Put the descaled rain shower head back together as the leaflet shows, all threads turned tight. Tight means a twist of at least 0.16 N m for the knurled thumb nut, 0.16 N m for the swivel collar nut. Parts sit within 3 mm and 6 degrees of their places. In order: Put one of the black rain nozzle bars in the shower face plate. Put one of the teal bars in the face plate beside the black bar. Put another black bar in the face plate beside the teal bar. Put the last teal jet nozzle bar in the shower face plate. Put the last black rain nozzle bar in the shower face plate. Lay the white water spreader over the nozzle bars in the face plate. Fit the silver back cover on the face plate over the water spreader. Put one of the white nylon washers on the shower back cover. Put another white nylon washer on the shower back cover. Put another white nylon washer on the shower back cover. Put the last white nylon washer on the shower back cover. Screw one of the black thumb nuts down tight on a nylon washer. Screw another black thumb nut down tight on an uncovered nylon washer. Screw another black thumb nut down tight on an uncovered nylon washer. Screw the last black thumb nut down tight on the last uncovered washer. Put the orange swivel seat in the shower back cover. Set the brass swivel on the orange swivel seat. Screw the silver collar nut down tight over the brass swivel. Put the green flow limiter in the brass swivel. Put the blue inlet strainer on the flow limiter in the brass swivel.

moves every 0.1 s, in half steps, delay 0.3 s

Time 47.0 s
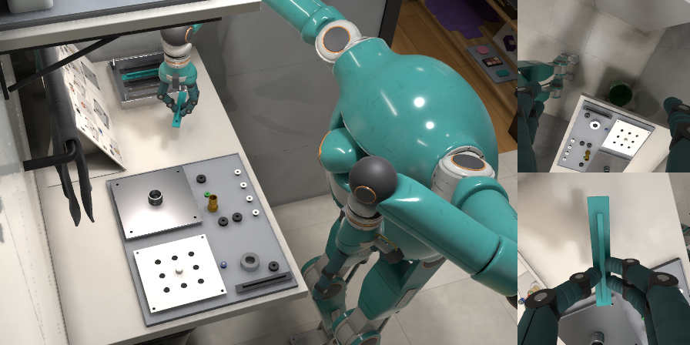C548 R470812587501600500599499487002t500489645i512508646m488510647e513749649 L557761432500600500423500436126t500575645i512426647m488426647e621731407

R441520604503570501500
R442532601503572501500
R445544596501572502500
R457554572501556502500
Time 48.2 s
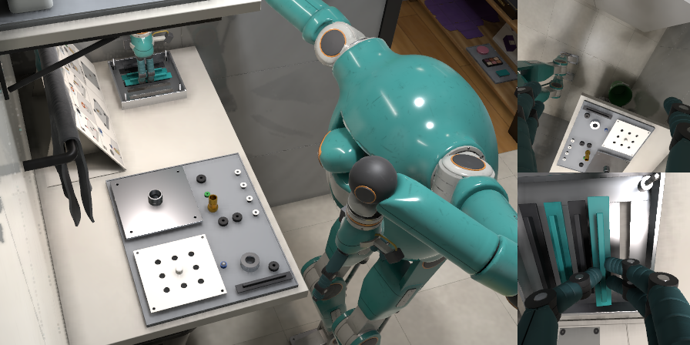C548 R444828633500600500534500406002t500489645i512508646m488510647e515753652 L557761432500600500423500436126t500575645i512426647m488426647e621731407

R500526496
R502526499499500498500
R502516499
R500506500
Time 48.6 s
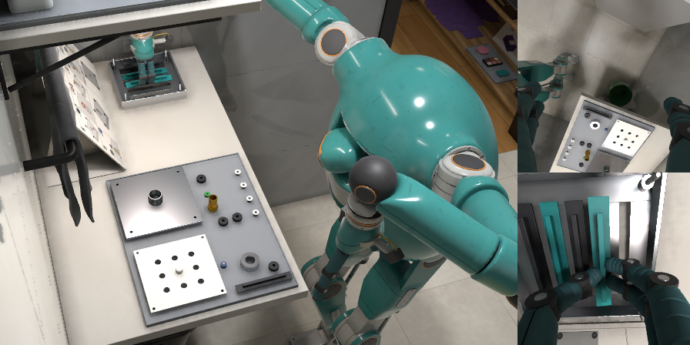C548 R444831632500600499534499406002t500489645i512508646m488510647e514754651 L557761432500600500423500436126t500575645i512426647m488426647e621731407

hold
hold
Rt500505498i500497499m500495498
Rt500501500i500499500m500500501
Rt500498500i500501500m500502500
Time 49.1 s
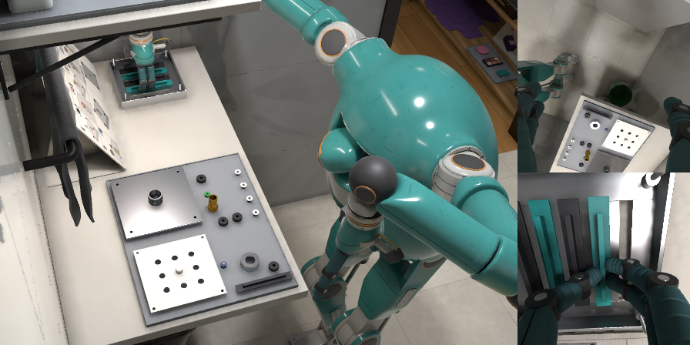C548 R444834632501600499534499406002t500489645i512508646m488510647e513755651 L557761432500600500423500436126t500575645i512426647m488426647e621731407

R500496500t500497500i500503500m500503500
R500480500t500497500m500503500
R502464495500498500500
R518460468500484500500i500502500m500503500
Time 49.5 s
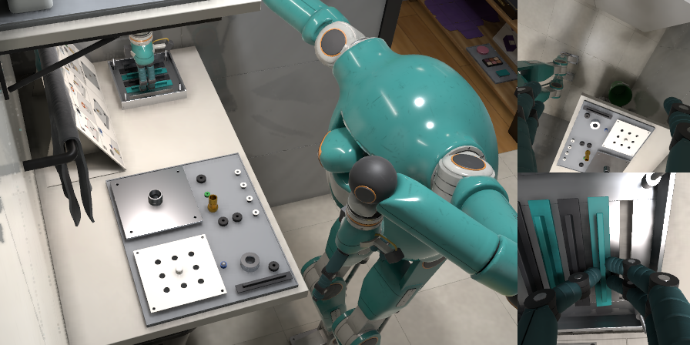C548 R444834632501600499534499406005t500488645i512510646m488510647e514755651 L557761432500600500423500436126t500575645i512426647m488426647e621731407

R533466436500466500500i500502500
R547474409500450500500
R552482396500440500500t500499500
R555488391499436498500i500501500
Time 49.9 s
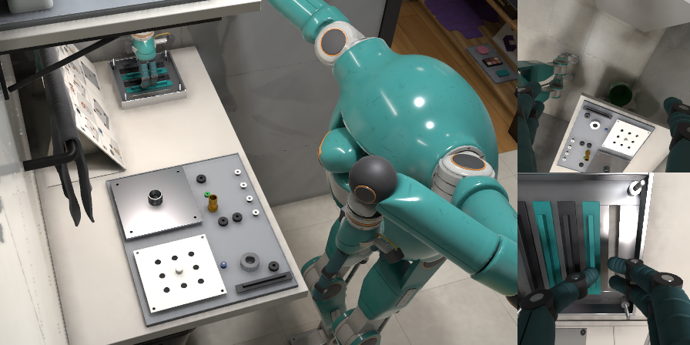C548 R447827627501600499542499409010t500486645i512512646m488513647e515752651 L557761432500600500423500436126t500575645i512426647m488426647e621731407

R556490389499436498500
R556492389499434498500
R558494390499434498500
R558494388498434501500
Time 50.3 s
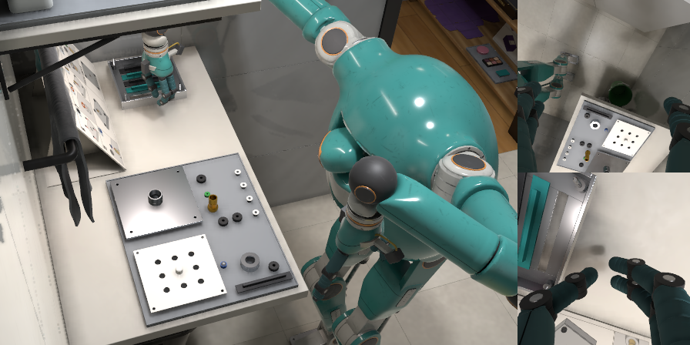C548 R458823605501600500577499436012t500485645i512514646m488515647e515750651 L557761432500600500423500436126t500575645i512426647m488426647e621731407

R556496389498436501500e456522459
R556496389499436498500
R556496389499434498500
R557496391499436498500
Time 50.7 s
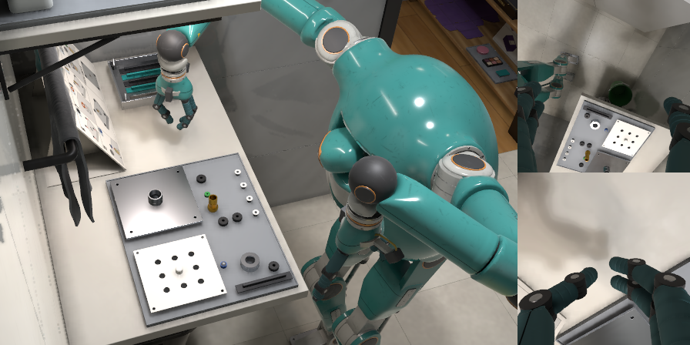C548 R471822581500600500598500480013t500485645i512514646m488515647e509754646 L557761432500600500423500436126t500575645i512426647m488426647e621731407

R557498391500436500500
R556500389500434500500
R556500389497434499500e456522397
R557498391497436499500
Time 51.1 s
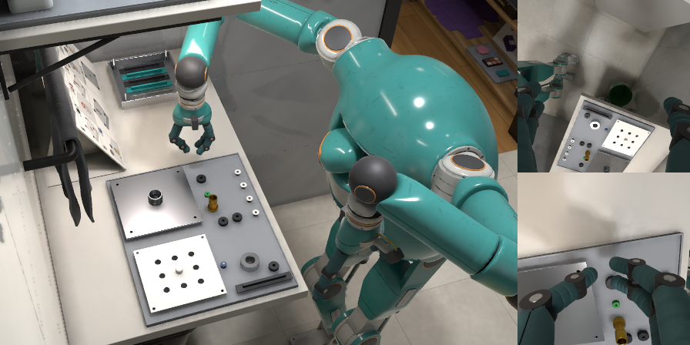C548 R483821558501600501596499528013t500485645i512514646m488515647e498761633 L557761432500600500423500436126t500575645i512426647m488426647e621731407

R558498388500436500500
R558500388500434500500
R556502389500434500500
R556502389497434499500
